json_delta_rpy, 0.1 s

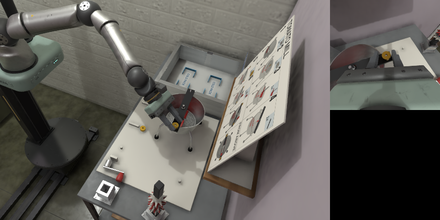R 853 -64 184, 79 -20 -57, -25 -97 0, 38. Base. Camera 965 -590 918, -18 60 -78, 93 37 7

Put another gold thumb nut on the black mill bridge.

{}
